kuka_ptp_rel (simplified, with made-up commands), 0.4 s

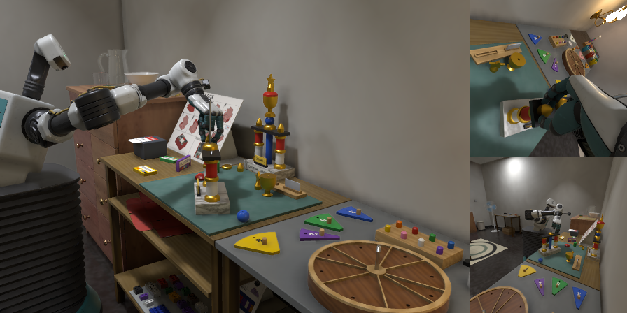R joints 34 107 109 72 -104 84, 434 -590 918, -16 -4 -99, 24 -97 0, 20, tips 15 28 124, 24 63 126, 6 63 125, -10 41 65, -21 39 59. Torso joints 77. Base. Camera -404 -1550 1210, 68 69 -27, 71 -70 0

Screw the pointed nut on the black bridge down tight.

GRIP(1.1)
SET_thumb({thumb_x 3.1, thumb_y 26.1, thumb_z -10.0})
SET_index({index_x -1.7, index_y -12.1, index_z -4.6})
SET_middle({middle_x -1.5, middle_y -12.7, middle_z -5.1})
SET_ring({ring_x 0.1, ring_y -0.1, ring_z -4.8})
SET_little({little_x 0.0, little_y 1.1, little_z -2.9})
